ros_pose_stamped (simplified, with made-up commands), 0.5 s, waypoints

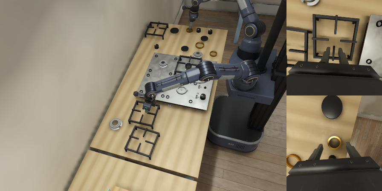R 561 -408 889, 20 6 -98, 29 -96 0, 73. L 607 536 921, 21 1 -98, 3 -100 0, 26. Base. Camera 201 1274 2180, 30 -53 -80, -93 -35 -12
right_pose: {position: {x: 0.5608, y: -0.4081, z: 0.8891}, orientation: {x: -0.984, y: -0.144, z: -0.105, w: 0.015}}
right_gripper: {position: 0.0734}
left_pose: {position: {x: 0.6069, y: 0.5358, z: 0.9211}, orientation: {x: -0.994, y: -0.017, z: -0.104, w: 0.002}}
left_gripper: {position: 0.0257}
base: {forward: 0.0000, left: 0.0000, turn_left: 0.000}

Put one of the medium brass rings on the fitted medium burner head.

right_pose: {position: {x: 0.5615, y: -0.4075, z: 0.8367}, orientation: {x: -0.984, y: -0.144, z: -0.105, w: 0.015}}
left_pose: {position: {x: 0.6068, y: 0.5358, z: 0.9212}, orientation: {x: -0.994, y: -0.017, z: -0.104, w: 0.002}}
